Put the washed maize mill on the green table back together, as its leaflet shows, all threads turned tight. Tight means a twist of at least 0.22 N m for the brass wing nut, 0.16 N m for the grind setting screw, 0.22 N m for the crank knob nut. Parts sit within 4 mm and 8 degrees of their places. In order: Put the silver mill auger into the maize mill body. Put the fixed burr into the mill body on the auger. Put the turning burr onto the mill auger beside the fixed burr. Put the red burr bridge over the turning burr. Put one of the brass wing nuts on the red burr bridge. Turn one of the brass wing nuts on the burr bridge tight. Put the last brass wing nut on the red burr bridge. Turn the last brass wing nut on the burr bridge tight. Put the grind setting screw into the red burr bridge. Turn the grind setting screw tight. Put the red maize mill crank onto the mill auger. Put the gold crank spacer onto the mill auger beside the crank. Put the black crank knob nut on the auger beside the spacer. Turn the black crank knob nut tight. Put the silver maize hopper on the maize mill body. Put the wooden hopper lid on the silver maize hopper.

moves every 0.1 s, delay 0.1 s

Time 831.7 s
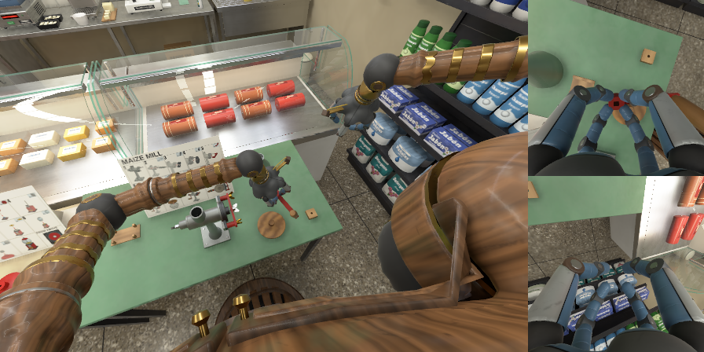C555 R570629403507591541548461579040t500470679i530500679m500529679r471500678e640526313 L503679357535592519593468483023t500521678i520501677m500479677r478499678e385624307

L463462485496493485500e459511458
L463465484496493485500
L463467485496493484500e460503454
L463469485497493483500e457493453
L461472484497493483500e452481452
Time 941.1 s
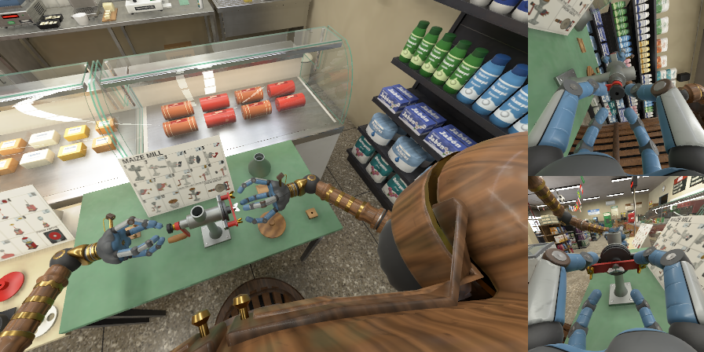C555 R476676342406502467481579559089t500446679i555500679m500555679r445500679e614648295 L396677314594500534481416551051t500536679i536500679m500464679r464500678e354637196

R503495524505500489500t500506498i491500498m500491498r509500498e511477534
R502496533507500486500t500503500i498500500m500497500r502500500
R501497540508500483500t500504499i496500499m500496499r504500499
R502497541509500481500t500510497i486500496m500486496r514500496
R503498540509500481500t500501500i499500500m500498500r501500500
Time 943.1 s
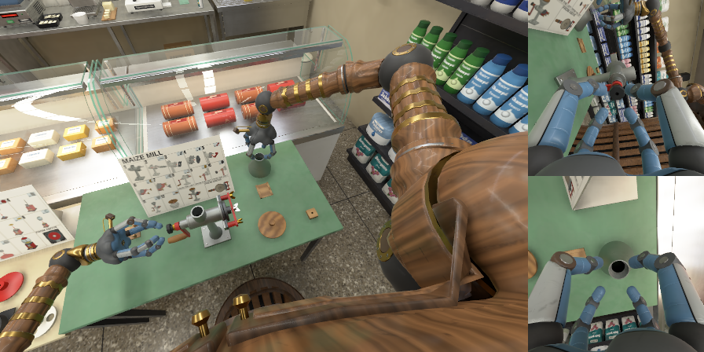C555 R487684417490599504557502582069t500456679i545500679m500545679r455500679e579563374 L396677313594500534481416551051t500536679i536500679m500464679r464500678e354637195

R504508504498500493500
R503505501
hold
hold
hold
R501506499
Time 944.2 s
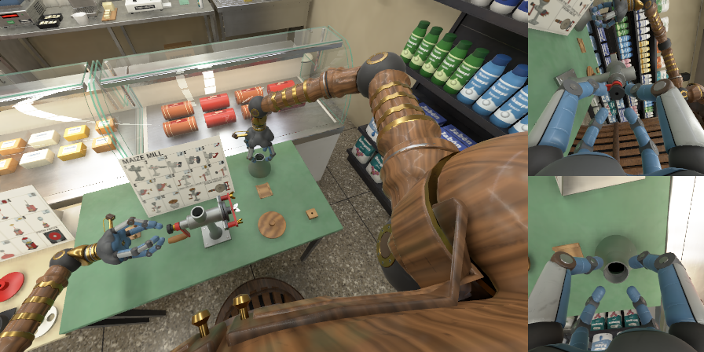C555 R488694419499600500557500582069t500456679i545500679m500545679r455500679e567569376 L396677313594500534481416551051t500536679i536500679m500464679r464500678e354637195

R501508500
R501506499t500503500i497500500m500497500r503500500
R501505499t500505500i495500500m500495500r505500500
R501503499t500505500i495500500m500495500r505500500
R501501499t500505500i495500500m500495500r505500500
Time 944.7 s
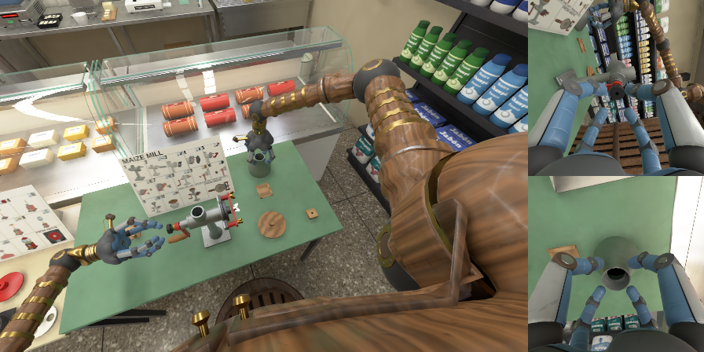C555 R488698419499600501557500582064t500458679i543500679m500542679r458500679e566573376 L396677313594500534481416551051t500536679i536500679m500464679r464500678e354637195

Rt500505500i495500500m500495500r505500500
Rt500505500i495500500m500495500r505500500
Rt500505500i495500500m500495500r505500500
Rt500500499i499500500m500495500r505500500
Rt500499500m500499500r505500500
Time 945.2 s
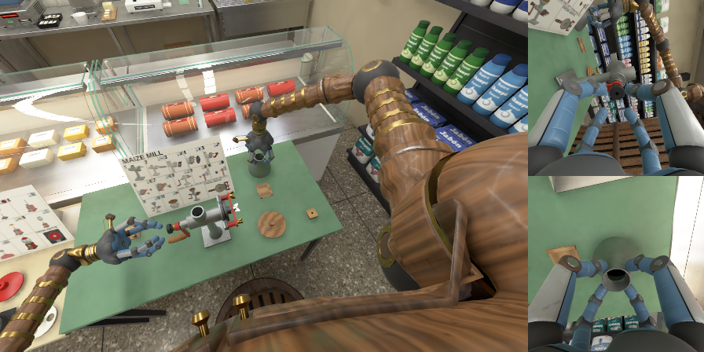C555 R488699419499600501557500582051t500465679i536500679m500535679r465500679e566573376 L396677313594500534481416551051t500536679i536500679m500464679r464500678e354637195

Rt500505499i494500498m500495498r505500498
Rt500513495i482500493m500484493r515500493
Rt500520491i472500487m500474487r525500487
Rt500521489i469500484m500471484r528500484
Rt500520490
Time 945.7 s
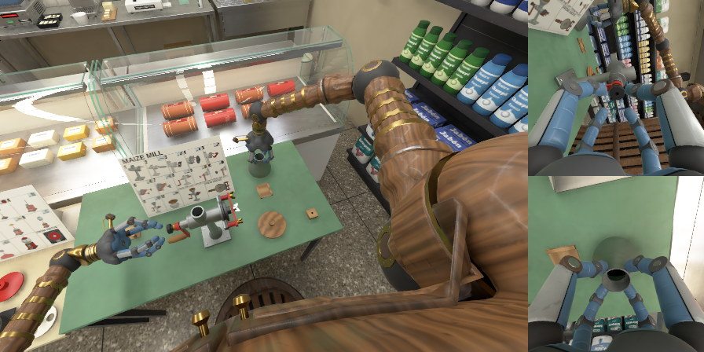C555 R488699419499600501557500582046t500467679i535500679m500533679r468500679e566573376 L396677313594500534481416551051t500536679i536500679m500464679r464500678e354637195

Rm501472485r527500485
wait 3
R501498499
hold
hold
R501493499 L497496497t500503500i503500500m500497500r497500500
R501486498501499501500 L494491496t500509500i509500500m500491500r491500500
R500476495502499505500m502472486r527499486 L493480494501500500500t500514500i514500500m500486500r486500500
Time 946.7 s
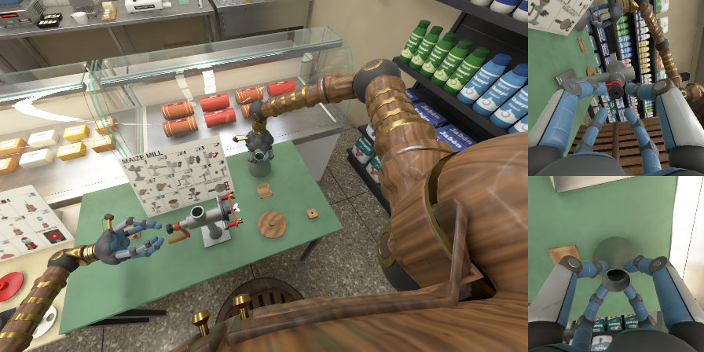C555 R488697419499600501557500582046t500467678i534500679m499533678r468500678e567572376 L395676312594500534481416551055t500537679i537500679m500463679r463500678e354636195

R500467491503499509500e527482495 L495468493t500516500i517500500m500483500r483500500
R500461485505499513500e538477491 L502457496502500501500t500517500i518500500m500482500r482500500
R498460479505499517500e547483486 L508450499502500501500t500517500i518500500m500482500r482500500
R496460475503498519500e550491481 L514449502502500500500t500517500i518500500m500482500r482500500e495490497
R495460473501497520500e550498479 L518450505502500500500t500517500i518500500m500482500r482500500e493489496
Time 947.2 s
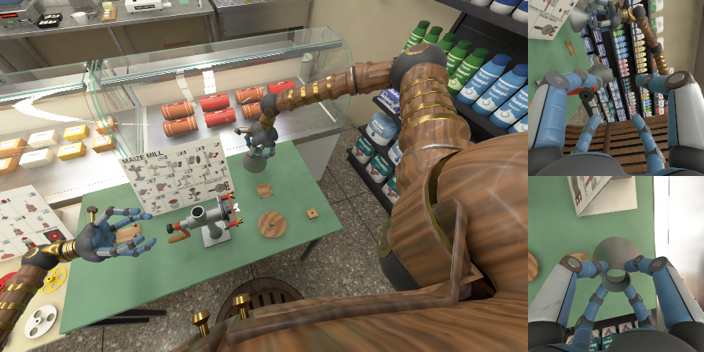C555 R485679412477597508554506584046t500467678i534500679m500533678r468500678e585562372 L395656311594501534483415549106t500564679i563500679m500438679r438500678e351630189

R494462471498496521500e549508477 L523453508502500500500t500514500i515500500m500484500r484500500
R493462471496495521500e545516475 L526456510
R492465470493493520500m503472486 L527466510
R491467469490492519500 L526476509501500499500i502500500
R490468469488491519500 L520486508
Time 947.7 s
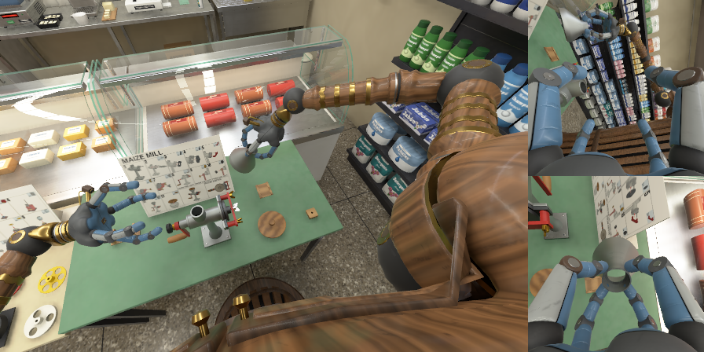C555 R480657396443582499540529587046t500467678i534500679m500533678r468500678e609565359 L408632316594501534484414548141t500580679i580500679m500420679r419500679e346623188

R490471469488490519500 L514494505
R489472467488490519500 L507498501501499500500
R488473465489492520500e507552479
R486474462491495521500
R485476459493497522500
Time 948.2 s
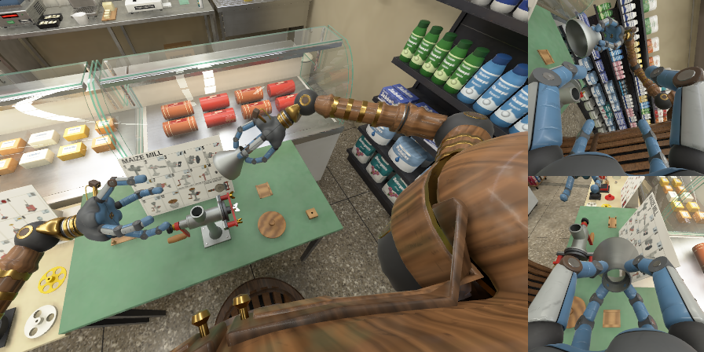C555 R473641377421556474512555582046t500467678i534500679m500533678r468500678e620590347 L413630318594500534483413547141t500580679i580500679m500419679r419500679e346624190

R484478456495498521500
R483480455495498520500e498553468
R481484453495499519500e494551468
R479489452496499518500e489551467
R476494452497499516500e484549469
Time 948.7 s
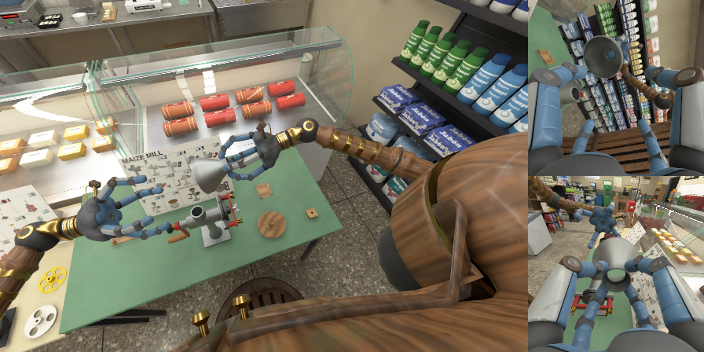C555 R463630352408521468488563577046t500467678i534500679m500533678r468500678e621618330 L413630319594500534483413547141t500580679i580500679m500419679r419500679e346624190

R473499454498499513500
R473503461499499510500i470499484m504472485
R475504470499500508500
R482504482500500505500
R489501490
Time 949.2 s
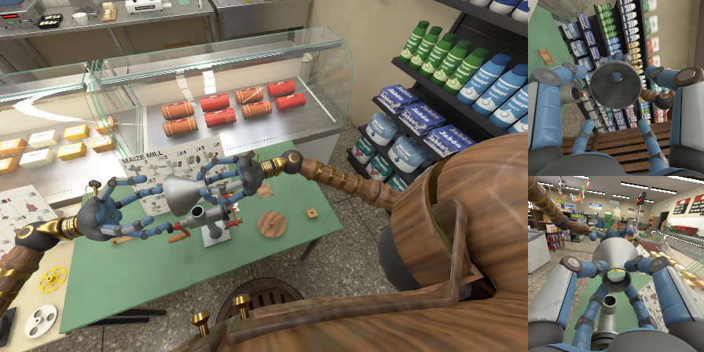C555 R448630332406501467474561575046t500467678i535500679m500533678r469500678e612639317 L413630319594500534483413546141t500580679i580500679m500419679r419500679e346624190

R495500496500500501500
hold
hold
hold
hold
L505499501500500499500
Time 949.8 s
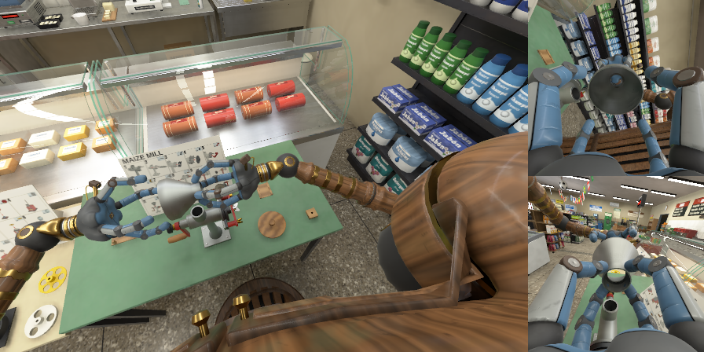C555 R446630330406500467474560575046t500467678i535500679m500533678r469500678e609641317 L413630319594500534483413546141t500580679i580500679m500419679r419500679e346624190

L509499502
L514500504501500499500
L517500505501500499500
L518500505
L517500504500500499500t500497500i497500500m500502500r504500500
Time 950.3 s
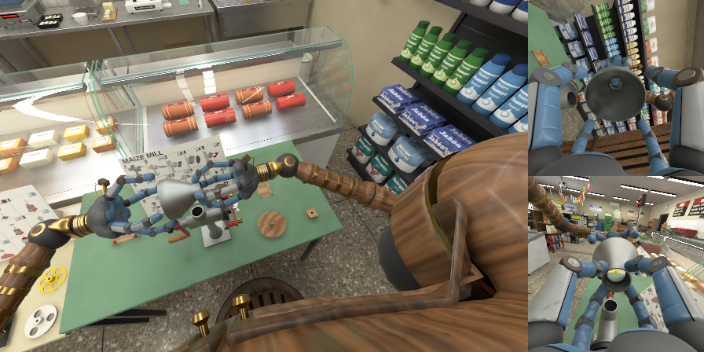C555 R446630330406500467474560575046t500467678i535500679m500533678r469500678e609641317 L419631321594498534482413546141t500580679i580500679m500419679r419500679e347627193

L513500503t500495500i495500500m500505500r506500500
L508499501
L504499500501500500500i495500500m500505500r506500500
Rm504472486r526498487 Li495500500m500505500r505500500
L501500499500500500500t500498500i495500500m500505500r505500500
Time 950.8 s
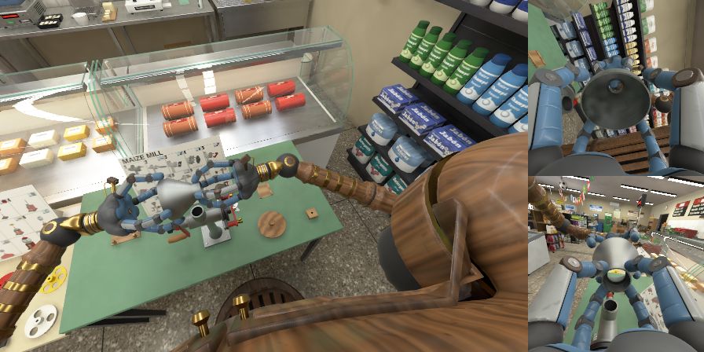C555 R446630330406500467474560575046t500467678i535500679m500533678r469500678e609641317 L423631322594497534481413545131t500576679i575500679m500425679r426500678e348629195

Lt500495500i495500500m500505500r505500500
Li495500500m500505500r505500500
Lt500496500i495500500m500505500r505500500
Lt500495500i499500500m500505500r500499500
Lt500495500m501500500
Lt500497499i494500499m500506499r506500499
Lt500491499i484500498m500515498r516500498
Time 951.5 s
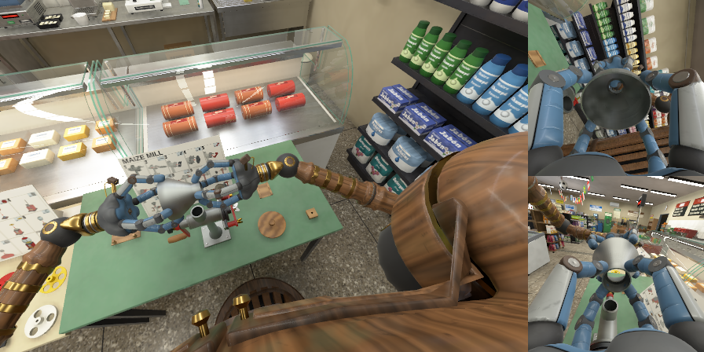C555 R446630330406500467474560575046t500467678i535500679m501533678r469500678e609641317 L423631322594497534481413546119t500569679i570500679m500431679r430500679e348629195

Lt500485498i476500496m500525496r525501496
Lt500484498i475500496m500525496r525500496
Rt500515493i476500488m503479490r520498490
Rt500505498i491500497m501493497r507499497
Rt500499500i501500500m500501500r499500500
Rt500499500i501500500m500501500r499500500
Rt500498500i501500500m500501500r499500500
Rt500498500i502500500m501501500r499500500
Rt500495500i505500500m501505500r494500500
Rt500494500i506500500m500508500r491500500
Rt500495500
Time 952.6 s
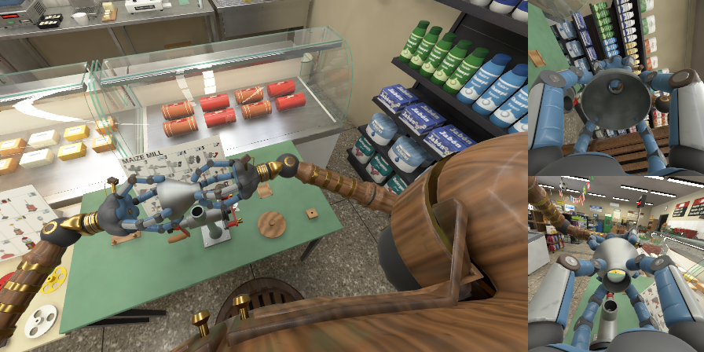C555 R446630330406500467474560575057t500461679i540500679m501538679r463500679e609642317 L423631322594497534481413546116t500568679i568500679m500433679r433500678e348629195

Rm499503500r496500500
hold
R502500499
hold
hold
R502499500
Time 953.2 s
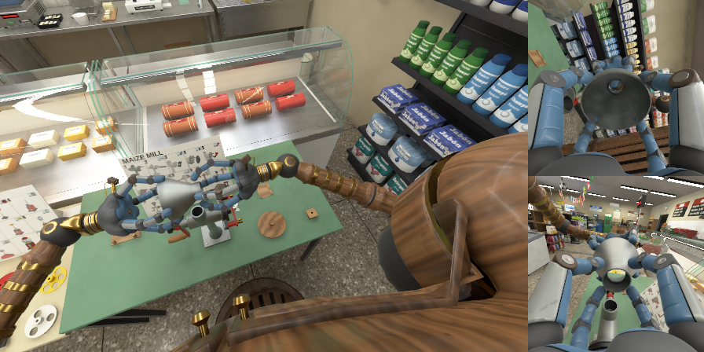C555 R446630330406500467474560575066t500458679i543500679m500543679r457500679e609642316 L423631322594497534481413546116t500568679i568500679m500433679r433500678e347629195

R505499501
R511499503
R521499506
R530498509
R539498512e520492482
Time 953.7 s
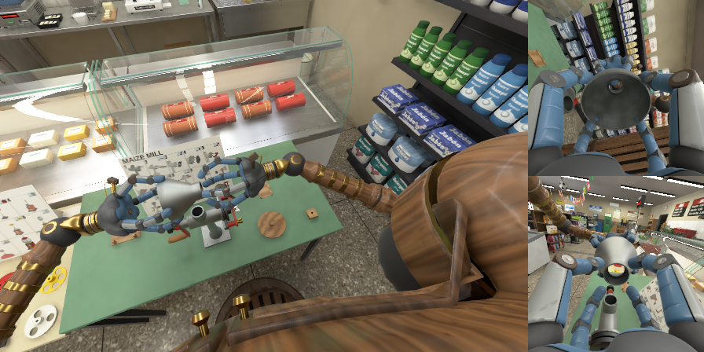C555 R453630333406500467474560575066t500458679i543500679m500543679r457500679e612641313 L423631322594497534481413546116t500568679i568500679m500433679r433500678e348629195

R545498514
R544498514
R539498513
R531498510 Li476499496
R522499507
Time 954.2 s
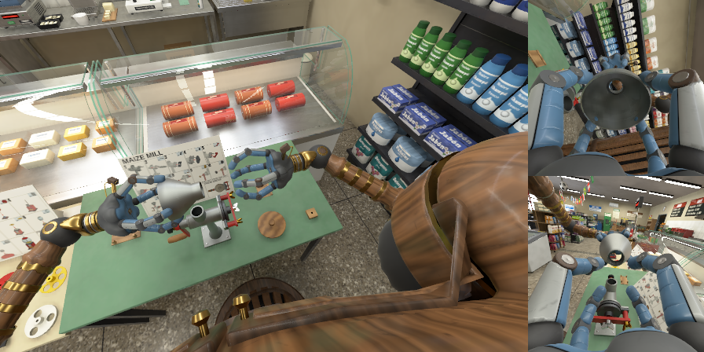C555 R474629341405500468474560576066t500458679i543500679m500543679r457500679e623637301 L423631323594497534481413546116t500568679i568500679m500433679r433500678e347629195

R512499504
hold
hold
hold
hold
hold
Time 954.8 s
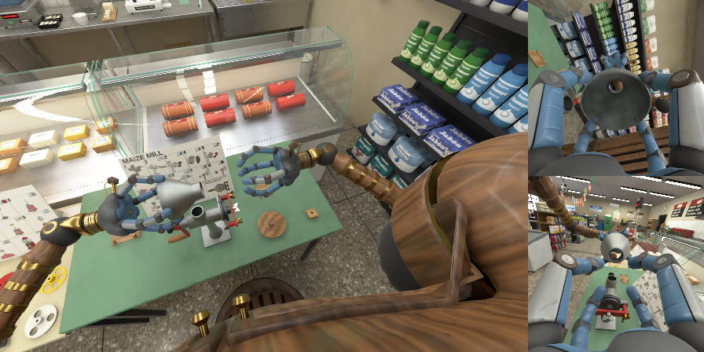C555 R479629342406500467474560575066t500458679i543500679m500543679r457500679e625636299 L423631323594497534481413546116t500568679i568500679m500433679r433500678e347629195

R501500498
R500501498
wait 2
R501499499
hold
L501498500502500501500
L500498500505500504500
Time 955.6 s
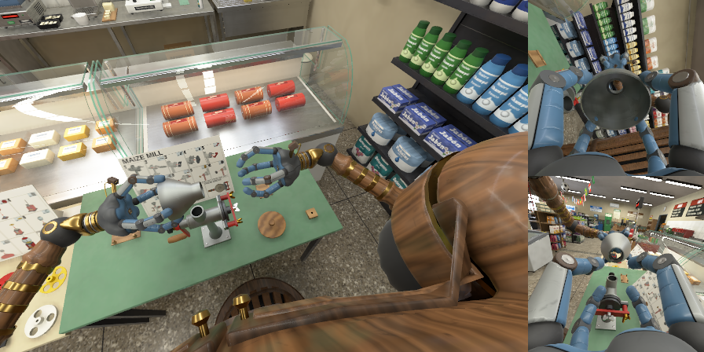C555 R479629342406500467474560575066t500458679i543500679m500543679r457500679e625636299 L423631323594497534481413545116t500568679i568500679m500433679r433500678e347629195

L500499501509500509500
L501499503514501515500
L501499504516502521500
L501498505517504525500
L503497505516505527500
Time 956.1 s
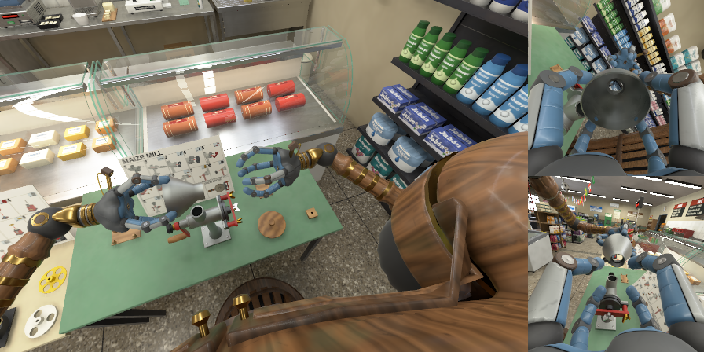C555 R479629342406500467474560575066t500458679i543500679m500543679r457500679e625636299 L423632325593517533509403524116t500568679i568500679m500433679r433500678e343624198

L504497505514506528500
L504497503511508527500
L504497503509509526500
L505497503508509526500
L507496502507510526500
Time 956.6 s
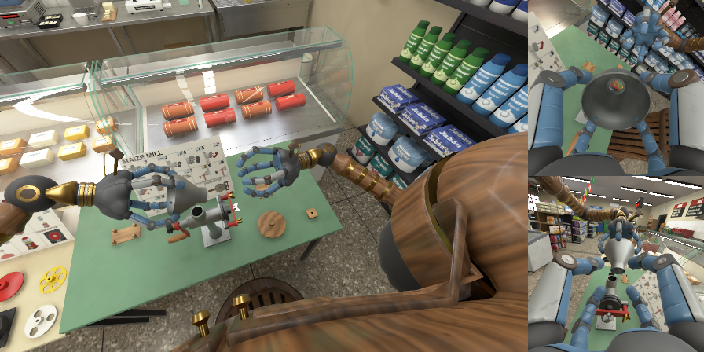C555 R479629342406500467473560575066t500458679i543500679m500543679r457500679e625636299 L425632327578556527559419497116t500568679i568500679m500433679r433500678e328601211

L507496501506512525500
L507496501505513524500
L508496501503514524500
L509496500503516524500
L510496500502518523500
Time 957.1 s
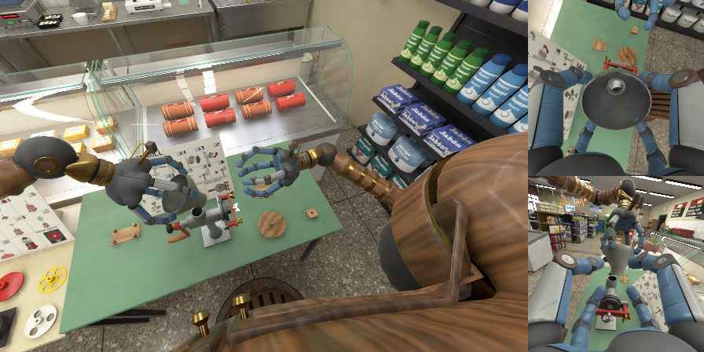C555 R479629342406500467473560575066t500458679i543500679m500543679r457500679e625636298 L427632328549585518586456472116t500568679i568500679m499433679r433500678e321570237

L511496500501520523500
L512497499500522522500
L514498498499524521500
L513499497499525519500
L512500496498525515500
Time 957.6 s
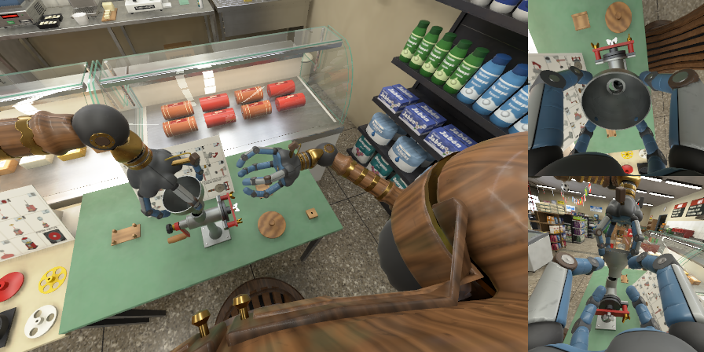C555 R479629342406500467473560575066t500458679i543500679m500543679r457500679e625636298 L432632328514599505577492436116t500568679i568500679m499433679r433500678e332544270

L509501496498521511500
L504502497499514506500
L501502498499508503500
hold
hold
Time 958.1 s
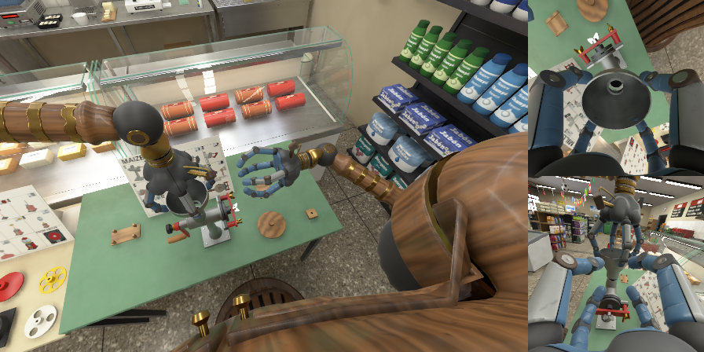C555 R479629342406500467473560575066t500458679i543500679m500543679r457500679e625636298 L435633327499600500555501417116t500568679i568500679m499433679r433500678e342538287

hold
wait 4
L499498498
hold
L499498498
hold
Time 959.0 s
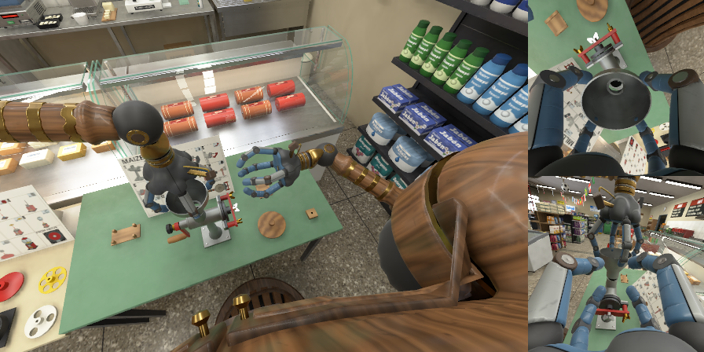C555 R479629342406500467473560575066t500458679i543500679m500543679r457500679e625636298 L435633326500600500556500417116t500568679i568500679m499433679r433500678e342537287

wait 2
L499500499
L499502499
L499503499
L499504499
L500504499
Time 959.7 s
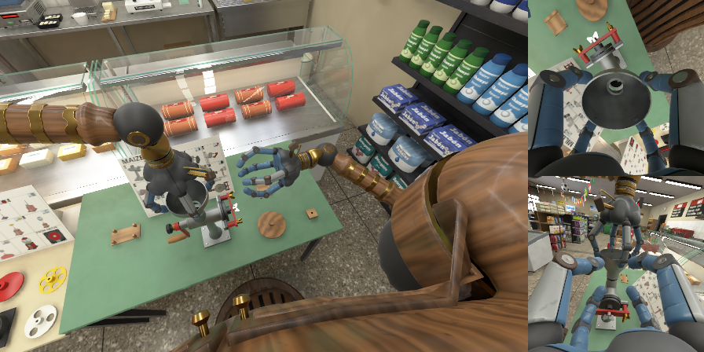C555 R479629342406500467473560575066t500458679i543500679m500543679r457500679e625636298 L434634327500600500556500417116t500568679i568500679m499433679r433500678e342538287

L500504498
L500502498
L500501499
hold
L499500499
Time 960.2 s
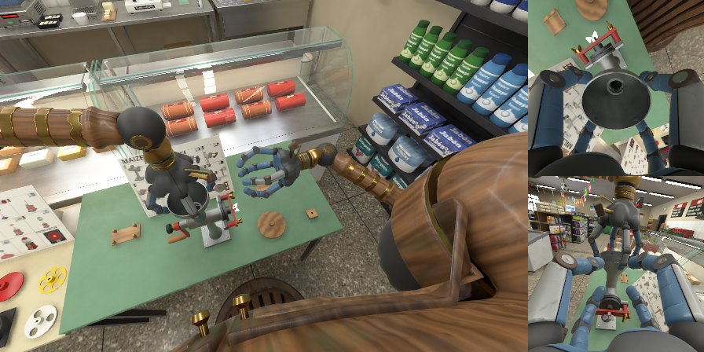C555 R479629342406500467473560575066t500458679i543500679m500543679r457500679e625636298 L434637327500600500556500417116t500568679i568500679m499433679r433500678e342540287

L499500498
hold
L500499498
hold
L500499499
hold
L499500499
hold
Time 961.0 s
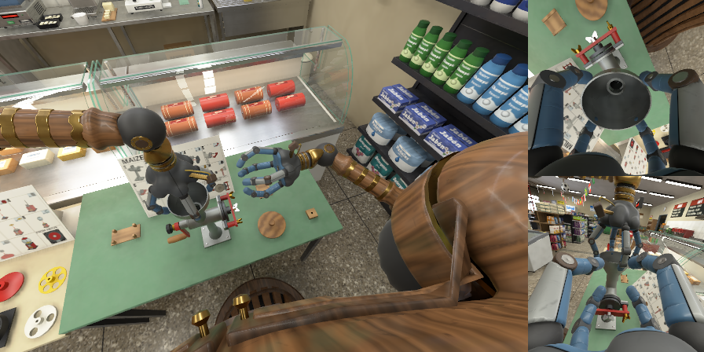C555 R479629342406500467473560575066t500458679i543500679m500543679r457500679e625636298 L434637327500600500556500417116t500568679i568500679m499433679r433500678e342540287

L499500498t500485497i476499496r524498496
L500501498
L500502498
L500502499
L500503499
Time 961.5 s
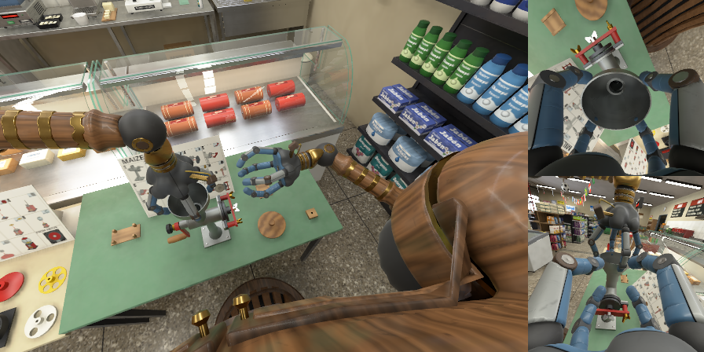C555 R479629342406500467473560575066t500458679i543500679m500543679r457500679e625636298 L434638327500600500556500417116t500568679i568500679m500433679r433500678e342541288

L500503498
L500503498
L500502499
L499502499
L499503499
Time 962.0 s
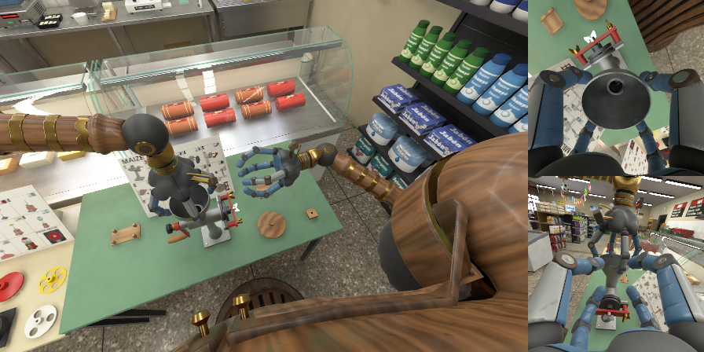C555 R479629342406500467473560575066t500458679i543500679m500543679r457500679e625636298 L434640327500600500556500417116t500568679i568500679m500433679r433500678e342542288

L500503498
L500503498
hold
hold
Lt500492499i488499499m500513498r512500499
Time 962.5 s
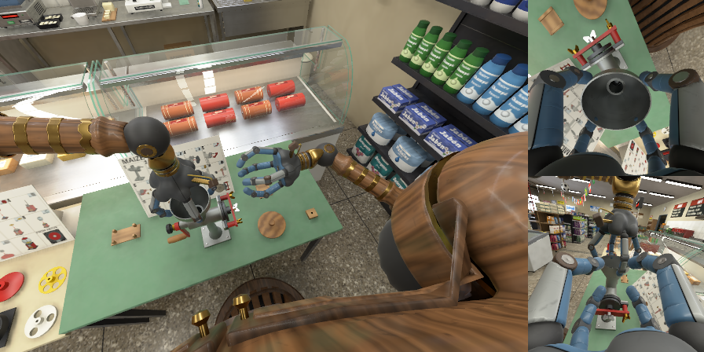C555 R479629342406500467473560575066t500458679i543500679m500543679r457500679e625636298 L434642327500600500556500417116t500568678i568500679m500432679r432500678e342543289

L499499499t500501500i499500500m500501500r500500501
Li501500500m500499500r499500500
Lt500501500i501500500m500499500r499500500
L500499498t500501500i502500500m500498500r499500500
L500498498t500502500i502500500m500497500r498500500
L500495499t500508500i508500500m500491500r491500500
L499492499t500509500i509500500m500490500r490500500
L499487498m500493500
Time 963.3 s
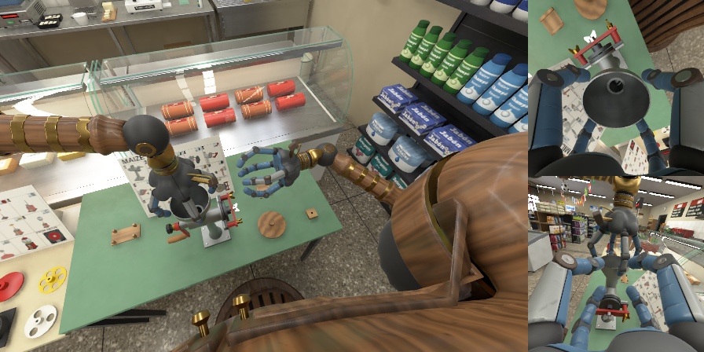C555 R479629342406500467473560575066t500458679i543500679m500543679r457500679e625636298 L434641327500600500555500417131t500575679i575500679m500425679r425500679e342542288

L500482498r497500500
L500479499
L500480499
L500488499
L500496499
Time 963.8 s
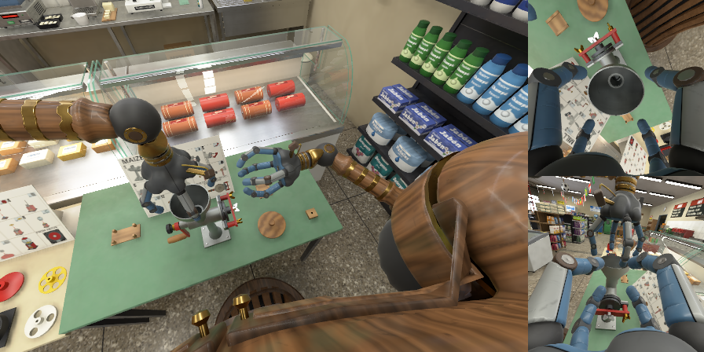C555 R479629342406500467473560575066t500458679i543500679m500543679r457500679e625636298 L434631327500600501556501417139t500580679i580500679m500420679r421500679e342537286

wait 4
L500500498
hold
hold
hold
R504498500502500499500t500506500i493500499m500494500r505500500 L498496499501498498500t500493500i494500500m500505500r506500500
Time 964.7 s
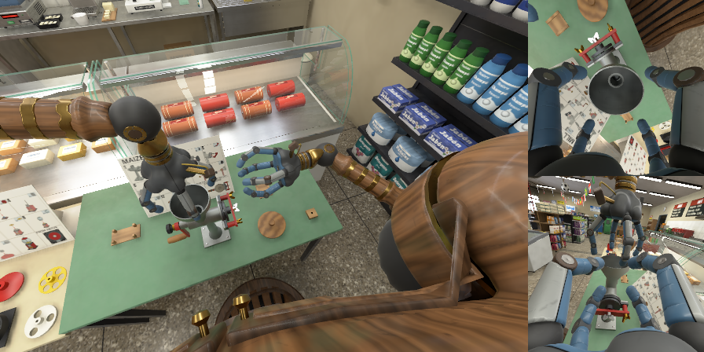C555 R479629342406500467473560575066t500458679i543500679m500543679r457500679e625636298 L434631327500600500556500417139t500580679i580500679m500420679r421500679e342536286

R509498502505500498500t500511500i487500499m500489500r511500500 L496491499502495496500t500488500i489500500m500511500r511500500
R512506503510500495500t500511500m500488500r512500500e511485505 L491486499505491494500t500488500i488500500m500512500r512500500
R513517503515500492500t500503498i495500498m500495498r505500498 L486484500508487491500t500489500i488500500m500512500r512500500
R511526501518499488500t500509496i486500494m500486494r514500494 L479485501510484488500t500489500i488500500m500512500r512500500
R506533499519499485500t500501500i499500500m500498500r501500500 L471488503510481486500t500489500i488500500m500512500r512500500
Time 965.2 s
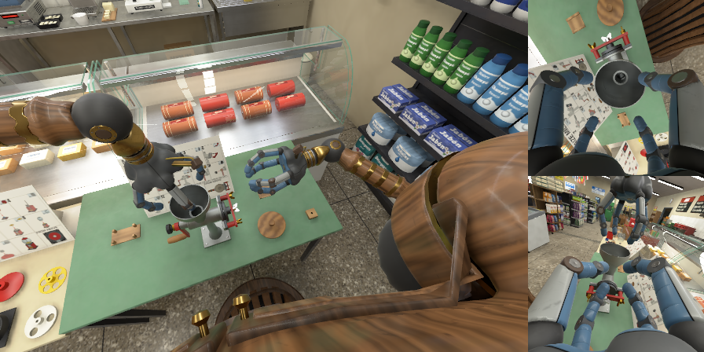C555 R484635343406515468479548585043t500468678i531500677m500531678r468500678e629631299 L430625328510599510569500427110t500564679i565500679m500434679r435500679e335537274

R503536497520498482500t500507498i491500497m500490497r510500497 L464493503510477485500t500488500i488500500m500512500r512500500
R503537497519497481500t500511495i485500492m500484492r516500492e512462530 L460498503508475485500t500488500i488500500m500513500r512500500
R504535497518497481500t500498502i504500503m500504502r496500502 L458506502505473485500t500488500i488500500m500513500r512500500
R505535496518496481500t500498502i502500502m500502502r498500502 L457514500502471485500t500499500i497500499m500503499r503500499
R506534495518496481500t500492504i512500506m500512506r488500506 L459521497498471486500t500494498i490500497m500510497r510500497
